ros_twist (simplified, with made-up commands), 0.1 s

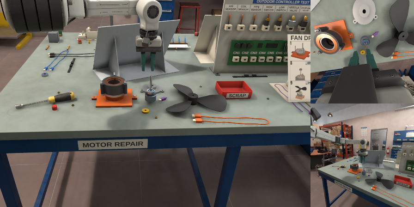R 812 -159 1041, 0 0 -100, 22 -98 0, 26. Base. Camera -205 -300 1479, 86 9 -51, 12 -99 4

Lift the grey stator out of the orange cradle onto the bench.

twist: {linear: {x: -0.002, y: 0.211, z: 0.001}, angular: {x: 0.00, y: 0.00, z: 0.00}}
gripper: {position: 0.014}
cmd_vel: {linear: {x: 0.000, y: 0.000}, angular: {z: 0.00}}
